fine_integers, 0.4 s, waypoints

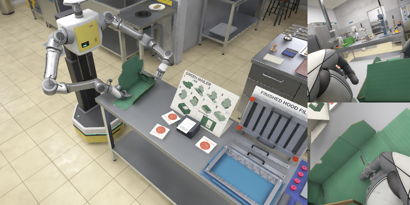R 589 -25 45, -8 98 -20, 76 -8 -65, 60, tips 10 -2 133, 17 102 136, 7 47 80, -11 43 71. L 692 178 74, -6 -56 -83, -53 72 -44, 25, tips 15 -21 123, 17 -77 123, 7 -47 78, -11 -44 70. Base. Camera 1723 -946 1245, -50 54 -68, 73 68 -1
58907,-2492,4489,-16200,-8091,-5534,5989,1011,-167,13307,1709,10177,13572,692,4707,7996,-1115,4314,7113,69219,17787,7443,7552,-27056,7994,2485,1478,-2105,12282,1722,-7703,12294,703,-4716,7849,-1075,-4359,7005,0,0,0

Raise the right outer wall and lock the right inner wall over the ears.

58614,-2319,2573,-16239,-7711,-5063,7257,1018,-122,13412,129,12684,12371,692,4709,8007,-1017,4617,7416,69895,17887,6198,8064,-27440,3602,2321,1498,-2319,12261,1638,-7812,12378,703,-4716,8056,-1072,-4358,7108,-2,-3,-6
